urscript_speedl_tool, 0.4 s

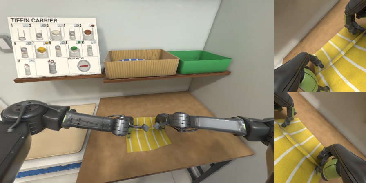R 145 522 354, 0 100 1, -26 -2 96, 16, tips 15 35 125, 23 74 125, 6 58 125, -10 40 66, -21 39 59. L -46 522 333, -1 100 1, -8 1 -100, 60, tips 15 -6 124, 24 -72 126, 6 -91 125, -10 -40 66, -22 -39 59. Base. Head -9 34. Camera 1318, 0 57 82, 100 0 0

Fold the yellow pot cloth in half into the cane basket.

speedl(in_tool([0.000, 0.000, 0.000, 0.00, 0.00, 0.00]), a=5) # right
rq_move(238) # right
set_thumb([-0.001, 0.008, 0.000]) # right
set_index([0.000, 0.000, 0.000]) # right
set_middle([0.000, -0.014, 0.001]) # right
set_ring([0.000, 0.000, 0.000]) # right
set_little([0.000, 0.000, 0.000]) # right
speedl(in_tool([0.000, 0.000, 0.000, 0.00, 0.00, 0.00]), a=5) # left
rq_move(106) # left
set_thumb([0.000, 0.000, 0.000]) # left
set_index([0.000, 0.016, -0.002]) # left
set_middle([0.000, 0.000, 0.000]) # left
set_ring([0.000, 0.000, 0.000]) # left
set_little([0.000, 0.000, 0.000]) # left
set_base([0.000, 0.000, 0.000])
set_head([0.00, 0.00])
